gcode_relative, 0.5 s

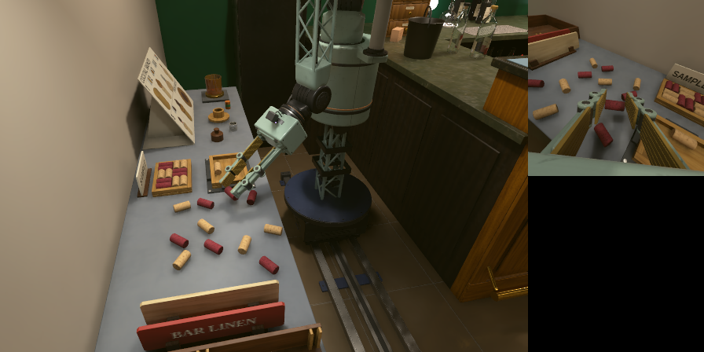R 580 632 76, 75 36 -56, 44 -90 2, 45. Base. Camera 640 1372 625, -16 -80 -58, -98 20 -1

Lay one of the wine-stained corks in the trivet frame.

G91 G1 X7.7 Y-40.2 Z23.3 A0.2 B0.0 C23.5 S39.3
